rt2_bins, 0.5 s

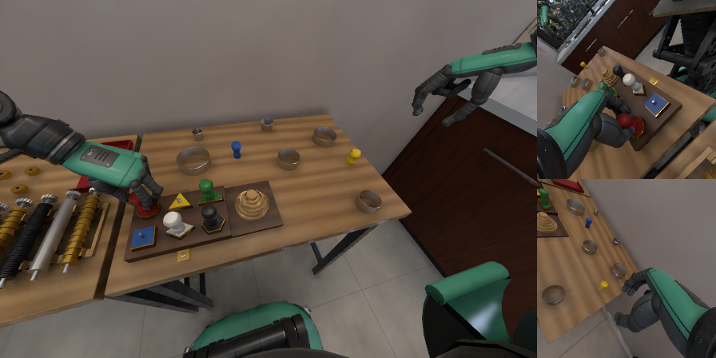R 415 -471 205, 0 0 -100, 86 51 1, 41, tips 15 19 124, 24 75 125, 6 75 125, -10 40 66, -22 39 60. L 430 164 58, 0 0 -100, 25 97 0, 12, tips 15 -32 124, 24 -58 126, 6 -59 124, -10 -43 56, -22 -42 51. Base. Camera 171 -23 395, 60 -21 -77, -26 -96 6

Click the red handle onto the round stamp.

0 128 128 128 128 128 128 145 128 128 128 128 128 128 128 128 128 128 128 128 128 128 128 128 128 119 128 128 128 254 128 125 127 128 129 128 128 129 128 128 128 128 128 128 128 128 128 128
